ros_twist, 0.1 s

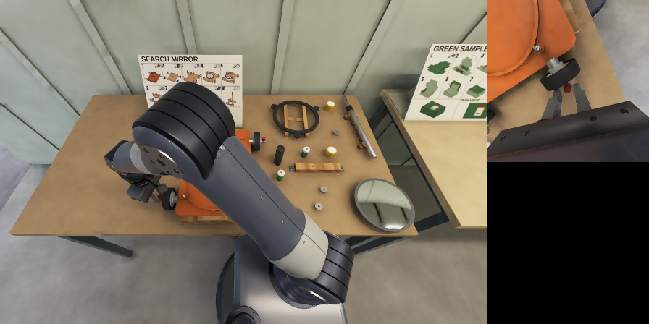R 291 444 75, -1 -1 -100, -97 25 0, 26. Base. Head 0 57. Camera 10 154 716, 54 0 -84, 0 -100 0

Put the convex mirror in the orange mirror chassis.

twist: {linear: {x: 0.150, y: -0.121, z: 0.112}, angular: {x: -0.10, y: 0.18, z: -0.35}}
gripper: {position: 0.029}
cmd_vel: {linear: {x: 0.000, y: 0.000}, angular: {z: 0.00}}
head: {pan: 0.00, tilt: 0.00}
